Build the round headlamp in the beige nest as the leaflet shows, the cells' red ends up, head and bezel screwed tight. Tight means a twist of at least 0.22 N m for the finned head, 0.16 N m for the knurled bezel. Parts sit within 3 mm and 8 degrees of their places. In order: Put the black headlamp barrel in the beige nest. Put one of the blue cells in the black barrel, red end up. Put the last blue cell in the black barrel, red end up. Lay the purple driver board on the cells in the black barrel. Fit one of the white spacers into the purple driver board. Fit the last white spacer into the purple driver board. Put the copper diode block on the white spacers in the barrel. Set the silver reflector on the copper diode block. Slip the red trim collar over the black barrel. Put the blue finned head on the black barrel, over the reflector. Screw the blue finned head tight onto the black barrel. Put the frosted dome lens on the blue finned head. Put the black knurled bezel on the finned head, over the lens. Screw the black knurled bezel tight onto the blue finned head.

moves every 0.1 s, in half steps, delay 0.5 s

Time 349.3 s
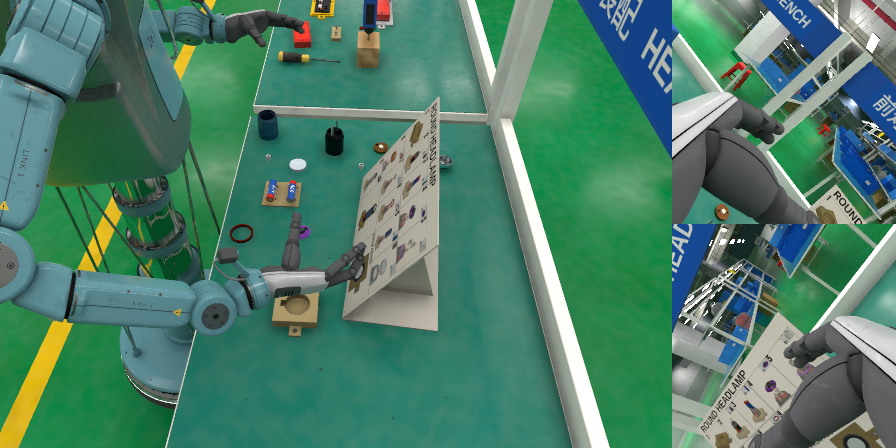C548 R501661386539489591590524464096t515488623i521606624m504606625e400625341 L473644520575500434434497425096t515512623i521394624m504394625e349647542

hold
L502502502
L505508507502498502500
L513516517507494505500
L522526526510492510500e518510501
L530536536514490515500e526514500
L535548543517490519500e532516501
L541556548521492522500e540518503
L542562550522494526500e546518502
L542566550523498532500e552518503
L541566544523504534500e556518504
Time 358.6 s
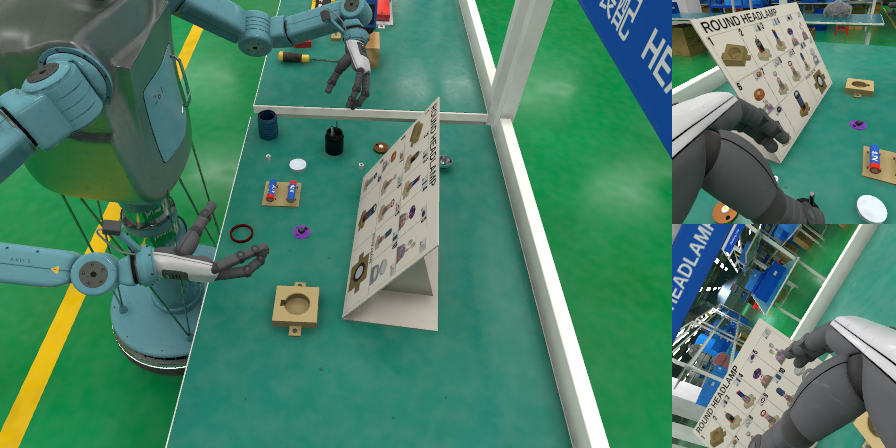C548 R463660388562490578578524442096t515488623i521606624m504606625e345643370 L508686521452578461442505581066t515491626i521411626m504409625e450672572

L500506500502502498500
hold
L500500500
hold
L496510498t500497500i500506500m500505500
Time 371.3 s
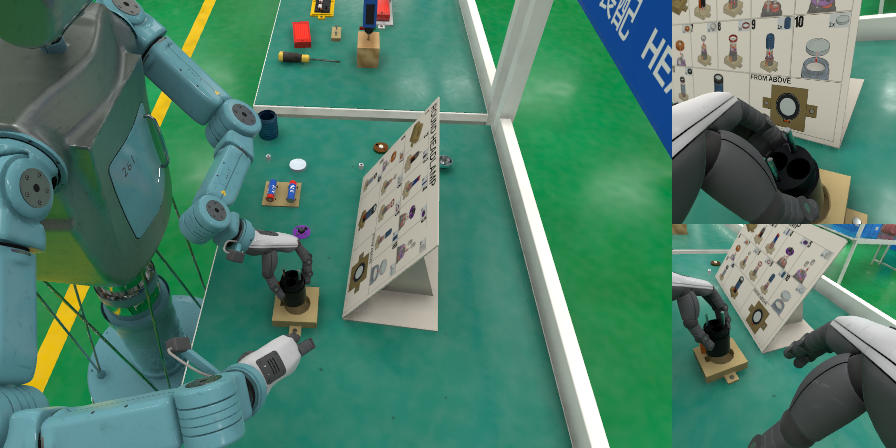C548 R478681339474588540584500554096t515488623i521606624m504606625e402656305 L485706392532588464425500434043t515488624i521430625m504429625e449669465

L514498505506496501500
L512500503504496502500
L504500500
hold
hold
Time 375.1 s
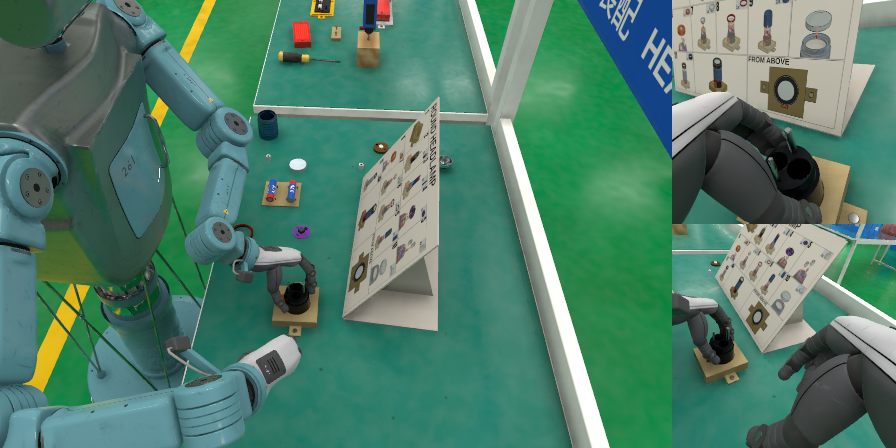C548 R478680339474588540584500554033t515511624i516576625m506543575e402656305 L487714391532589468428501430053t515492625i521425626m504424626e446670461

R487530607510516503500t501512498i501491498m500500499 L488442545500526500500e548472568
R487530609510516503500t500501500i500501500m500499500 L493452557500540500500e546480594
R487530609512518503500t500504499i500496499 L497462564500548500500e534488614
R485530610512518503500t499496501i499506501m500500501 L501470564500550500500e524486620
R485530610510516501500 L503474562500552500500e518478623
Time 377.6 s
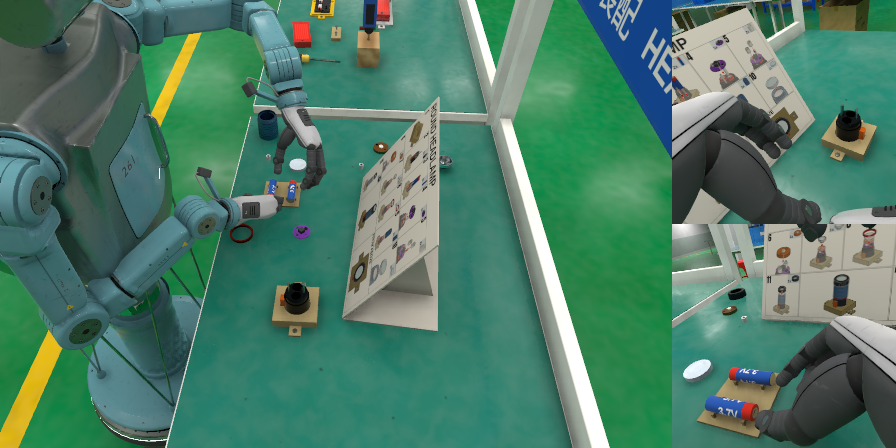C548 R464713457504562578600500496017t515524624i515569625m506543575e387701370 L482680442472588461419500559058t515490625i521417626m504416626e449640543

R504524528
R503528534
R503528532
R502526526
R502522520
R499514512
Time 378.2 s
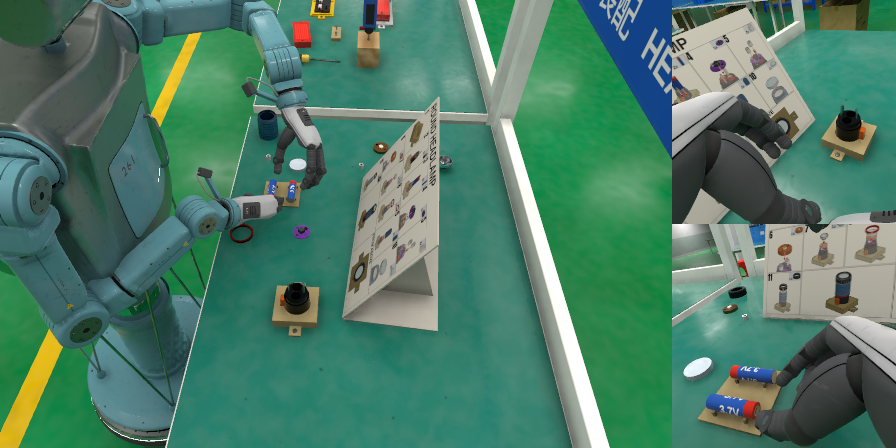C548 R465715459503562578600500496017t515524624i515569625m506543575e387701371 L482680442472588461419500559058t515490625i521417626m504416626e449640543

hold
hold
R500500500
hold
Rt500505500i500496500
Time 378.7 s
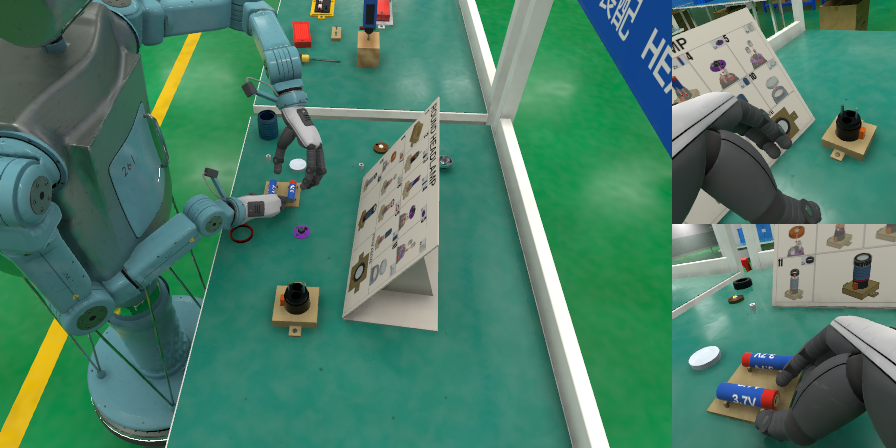C548 R465721466503562578600500496017t515524624i515569625m506543575e388701377 L482680442471588461419500559058t515490625i521417626m504416626e449640543

hold
Rt500505500i500496500
Rt500504500i500495500
Rt500499500
Ri500495500
Rt501506499i501495499
Rt501508498i501494498m500500498
Rt501509498i501494498m500500497
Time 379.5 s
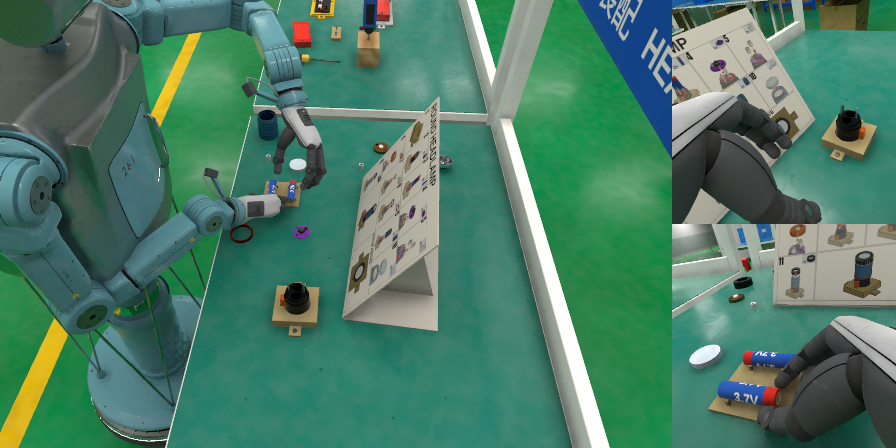C548 R465722466503562578600500496011t515528624i515566625m506543574e388701378 L482680442471588461419500559058t515490625i521417626m504416626e449640543

hold
Rt500509498i501494499m500500497
Rt500507498i501493498
Rt500508498i501492498m500500498
Rt501509498i501491497m500500498
Rt501510498i501490497m500500498
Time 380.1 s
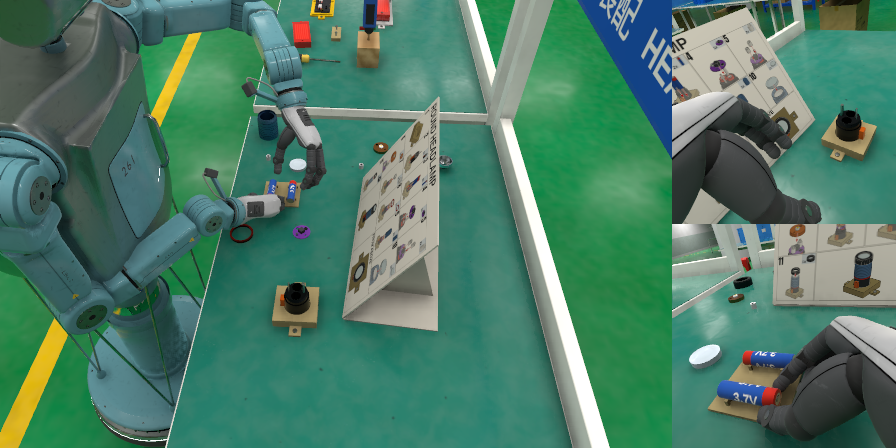C548 R465722466503562578600500496009t515528624i516561625m506544574e387701378 L482680442471588461419500559058t515490625i521417626m504416626e449640543

Rt502511497i502489496m500500498
Rt501513497i502488496
Rt501514496i502486495m500500498
hold
Rt502516495i503484495
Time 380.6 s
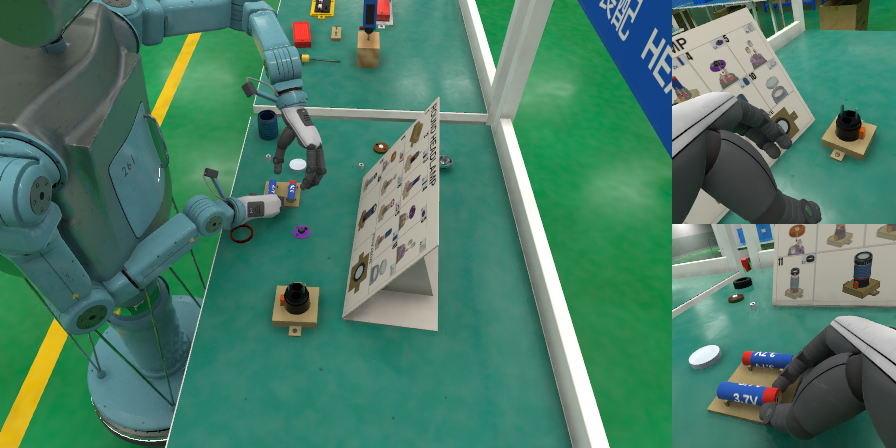C548 R465722466504562578600500496005t515532624i516560625m507544570e388701378 L482680442471588461419500559058t515490625i521417626m504416626e449640543

hold
R500490500498498500500t502518494i503482493m500500499
R500470496496496498500t503520493i503481492 L500500500
R500456480490490495500
R498452456479480488500t503522492i504479491m500501498
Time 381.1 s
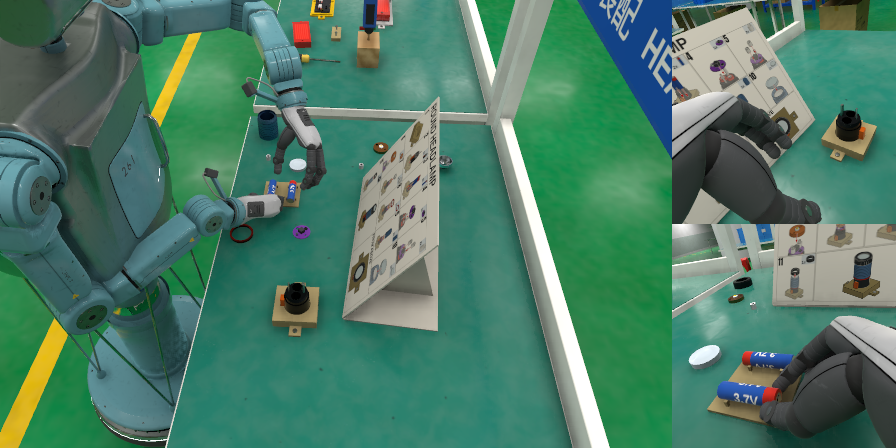C548 R465722466504562578600500496004t515532624i516560625m507544567e388701378 L482680442471588461419500559058t515490625i521417626m504416626e449640543

R497456438471470484500
R496460430468466483500t503524491i504478490e571488412
R496464430466466481500e571480412
R496466428466466481500t504525490i504476489m500500499
R496468428466466481500
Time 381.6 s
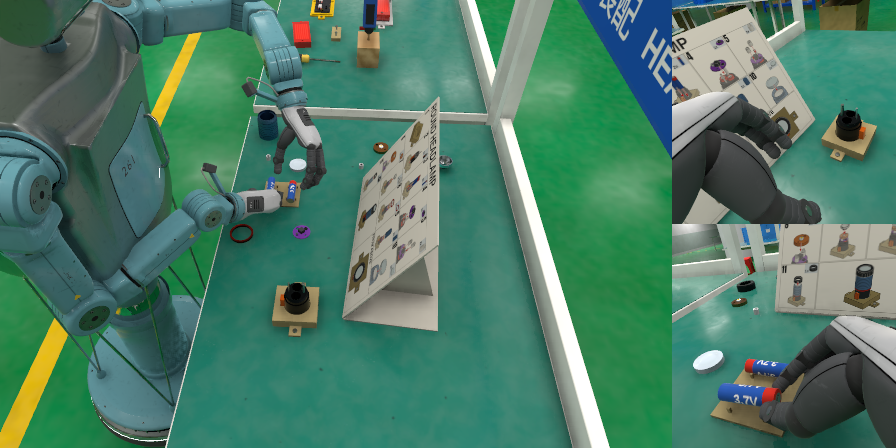C548 R465717464502565576600498499004t515532624i516559625m507544566e390701376 L482680442471588461419500559058t515490625i521417626m504416626e449640543

R494468430466466481500
R494468432466466483500
R496468432466468483500
R498468432466468481500
R500470432466466479500
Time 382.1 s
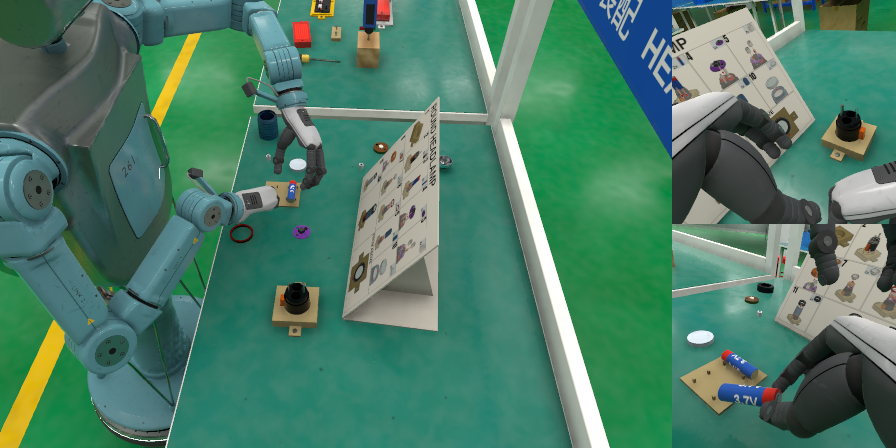C548 R464707446496584554595486529004t515533624i516559625m507545564e406697355 L482680442471588461419500559058t515490625i521417626m504416626e449640543

R502470434468466479500
R504470433468466477500
R509470435470466476500
R513472437472466476500
R519472440476466472500
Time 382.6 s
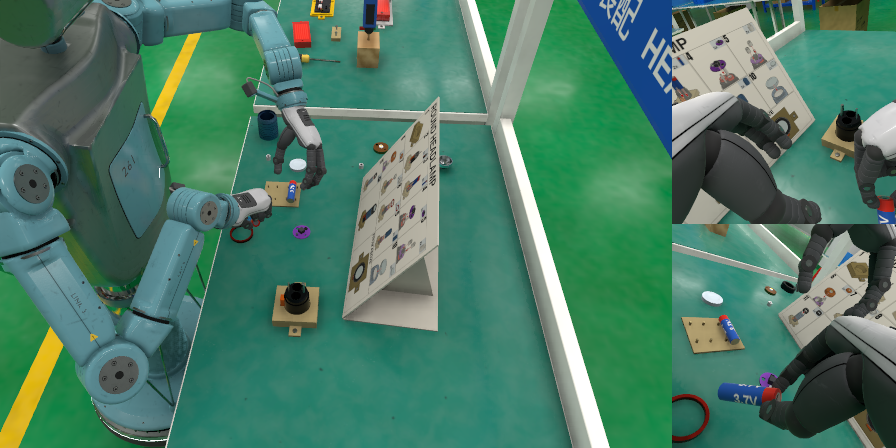C548 R463699426500597525578484560004t516533624i516559625m507545563e419686337 L482680442471588461419500559058t515490625i521417626m504416626e449640543

R525472444477466470500
R536474447481466469500
R546474450485466467500
R552476453487466465500
R555480457489466465500
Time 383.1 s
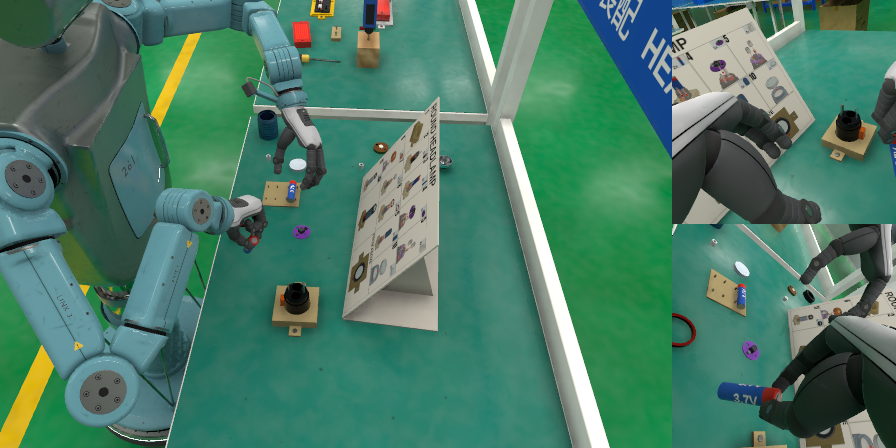C548 R465691408518598499552491585004t516533624i516559625m507545563e424671323 L482680442471588461419500559058t515490625i521417626m504416626e449640543

R547490464492470471500
R534506473494480478500
R519512484495488488500
R507508493498496494500
R500502500
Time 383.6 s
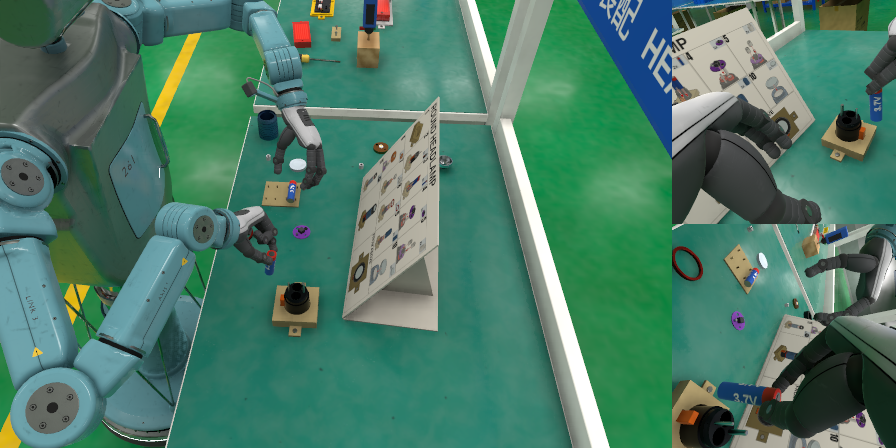C548 R476684394547588494522495598004t516533624i516559625m507545563e419657310 L482680442471588461419500559058t515490625i521417626m504416626e449640543

R498502500500500500500
R500500500
hold
hold
hold
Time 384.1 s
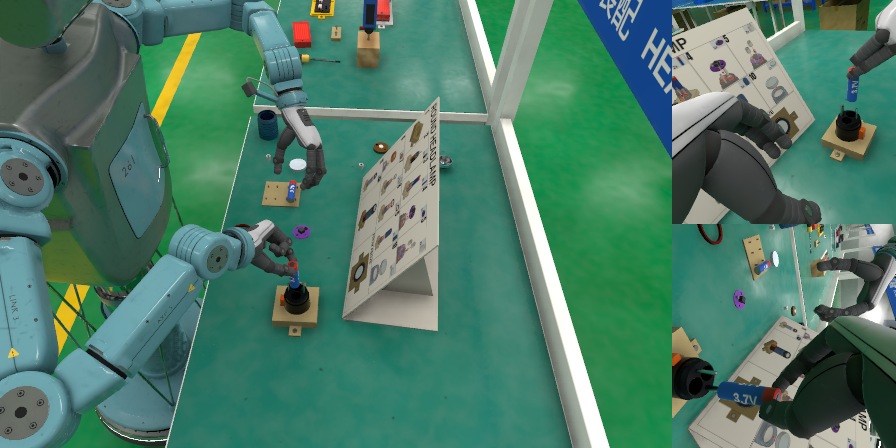C548 R484684388562578499505498600004t516533624i516559625m507545563e415652306 L482680442471588461419500559058t515490625i521417626m504416626e449640543

R498500502
hold
hold
hold
R504514500498500502500
R506528501497500506500
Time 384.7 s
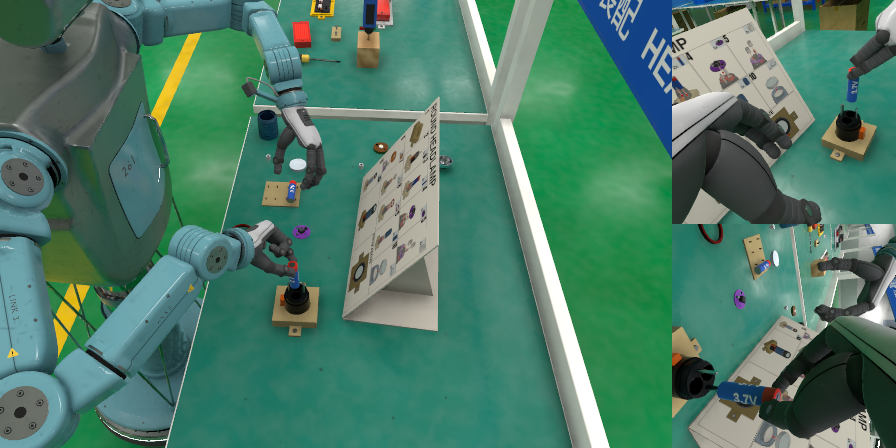C548 R484684388562578499505498600004t516533624i516559625m507545563e415652306 L482680442471588461419500559058t515490625i521417626m504416626e449640543

R504536502496500504500
R500534500
R500522498
R500510500
hold
hold
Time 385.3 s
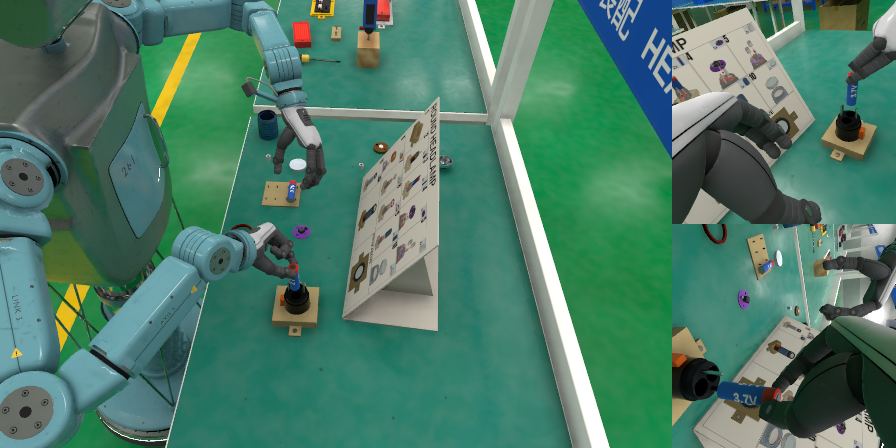C548 R485687388560580498505499600004t516533624i516559625m507545563e416654307 L482680442471588461419500559058t515490625i521417626m504416626e449640543

hold
R498500498
R498502498
R498508500
R498512500
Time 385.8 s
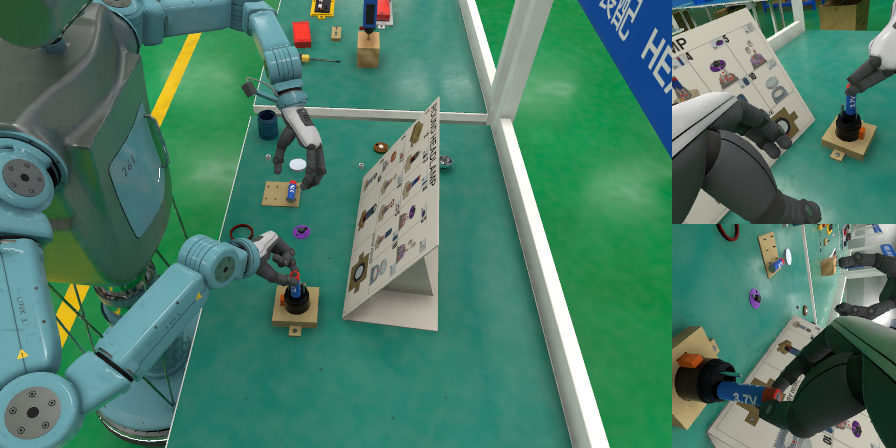C548 R485692388560580497505500600004t516533624i516559625m507545563e415656308 L482680442471588461419500559058t515490625i521417626m504416626e449640543

R500518500
R500526500
R500534500
R500540500
R500542500
R500538500
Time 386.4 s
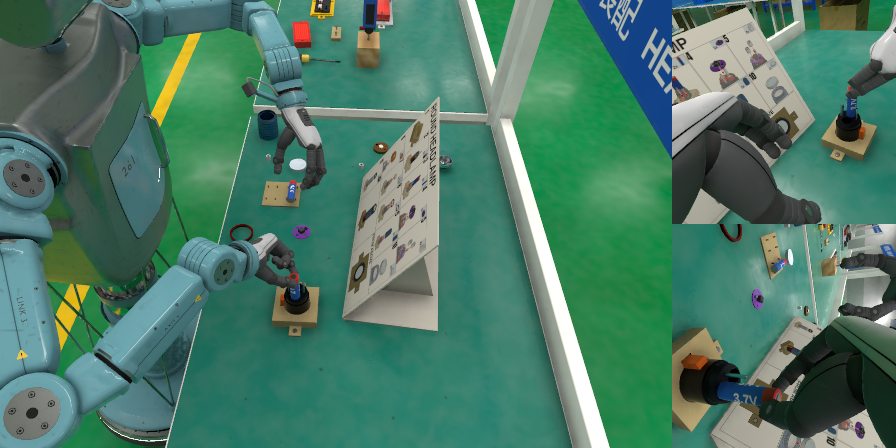C548 R484694388560580497504500600004t516533624i516559625m507545563e414656308 L482680442471588461419500559058t515490625i521417626m504416626e449640543

R500522500
R500508500
hold
hold
hold
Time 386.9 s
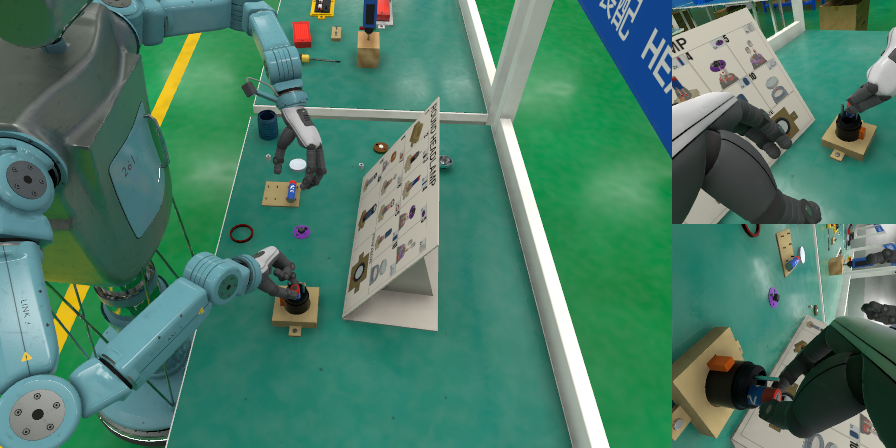C548 R485704388560580497505500600004t516533624i516559625m507545563e413659309 L482680442471588461419500559058t515490625i521417626m504416626e449640543

Lt500501500i500499500m500501499
Lt500505501i499493501m500512496
Lt500513500i496485500m501530480
Lt500519499i495482499m502536462
Lt500517498i495485497m502527458
Lt500511498
Li499497499
Lm500501494
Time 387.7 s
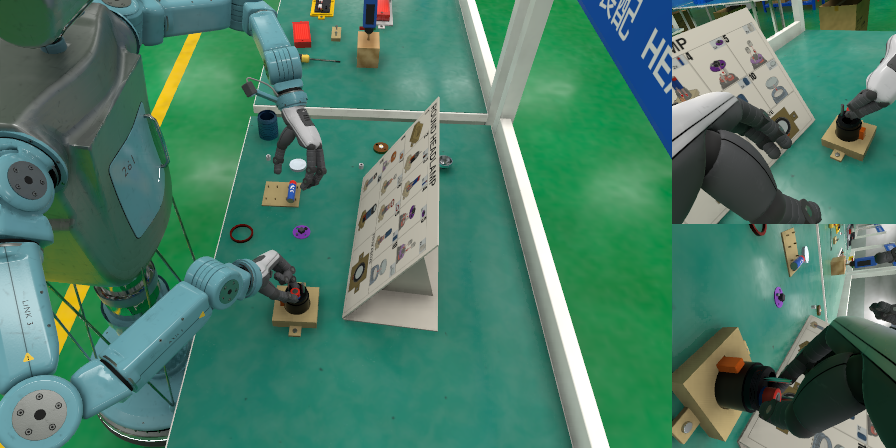C548 R485705388560580497504500600004t516533624i516559625m507545563e413661310 L482680442471588461419500559059t515491625i521415626m504419624e449640543

Lm500500495
Rt501513496i502487496 L499508512500496500500t500495501i500507501
R500500500500498498500t500499500i500499500 L497522534498488500500t500489501i500512501
Ri500501500 L495538559496480500500t500488501i500511501
R500500500500500500500t500498500i500501500 L491548579496472502500t500487500i500511500
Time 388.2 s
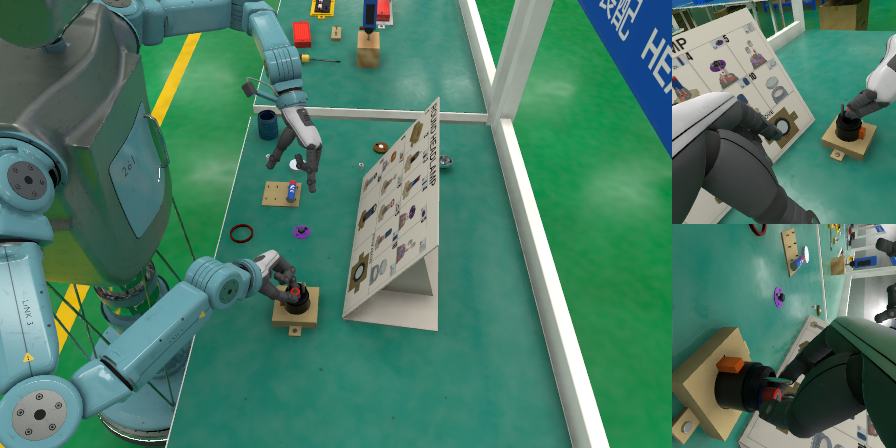C548 R485705388560580497504500600004t516533624i516559625m507545563e413661310 L482680442471588461419500559069t515512623i515398625m506456579e449640543

Rt500499500i500502500 L492556591496468502500t500488500i500512500
Rt500498500i500502500 L492560593494468502500t500488500i500512500
Rt500497499i500503499 L490560593494468502500t500487500i500512500
Rt500498500i500502500m500499503 L490558593496466502500t500489500i500505500
R498486498500502502500i500502500m500500504 L490558593496466500500t500497500i500505500
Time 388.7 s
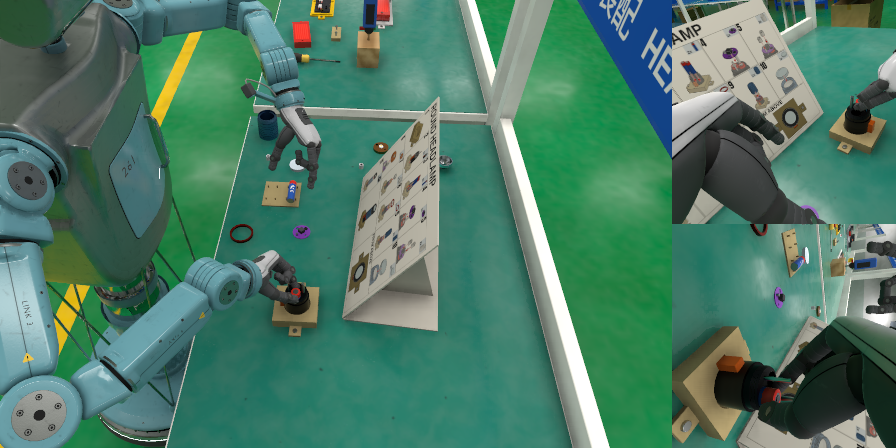C548 R485705388561579498504500600007t516531624i516561625m507545563e412660309 L482685449475587458415501553056t515503624i516406625m506456574e443641548

R498464494500504504500m500499504 L492560591494468501500t500498500i500503500
R498452480503512514500i500501500m500499507 L490556575496472502500t500498500
R499454462508522525500 L494546547498480502500i500504500
R499462446511530535500m499500505 L496532522498488500500t501488498i501513498m500500498
R499470440511532539500 Lt500498500i500503500m500500501
